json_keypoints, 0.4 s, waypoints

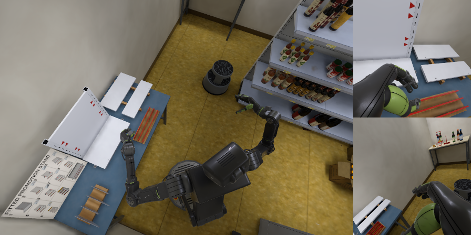R 392 -317 491, 36 78 -50, 92 -38 7, 96, tips 15 -12 123, 21 106 124, 4 106 125, -13 107 122, -28 104 102. L 486 397 257, 48 -52 -70, -61 -78 16, 19, tips 15 -30 125, 24 -64 125, 6 -63 125, -10 -40 66, -21 -39 60. Base. Camera 55 283 1394, 36 -19 -91, -31 -95 8
{"right": {"points": [348.5, -411.5, 551.4, 338.7, -295.1, 487.4, 445.5, -339.6, 495.1], "thumb": [14.9, -12.0, 123.1], "index": [21.1, 105.6, 124.2], "middle": [3.9, 106.3, 125.3], "ring": [-12.6, 106.7, 121.6], "little": [-28.2, 104.3, 102.2]}, "left": {"points": [427.9, 459.6, 341.4, 473.9, 381.9, 260.1, 497.5, 411.9, 254.0], "thumb": [15.0, -29.9, 124.6], "index": [23.7, -63.8, 125.5], "middle": [5.8, -63.4, 125.5], "ring": [-9.9, -40.3, 66.2], "little": [-21.0, -38.8, 59.6]}, "base": [0.0, 0.0, 0.000]}

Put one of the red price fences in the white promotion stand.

{"right": {"points": [347.8, -413.1, 551.1, 338.1, -296.6, 487.1, 444.9, -341.1, 495.0]}, "left": {"points": [427.1, 458.3, 342.2, 473.4, 380.8, 260.9, 496.8, 410.4, 255.0], "thumb": [15.1, -29.8, 124.6], "index": [23.7, -63.7, 125.1], "middle": [5.8, -63.5, 125.6], "ring": [-10.0, -39.9, 65.8], "little": [-21.1, -38.7, 59.1]}, "base": [31.1, -8.4, -0.150]}
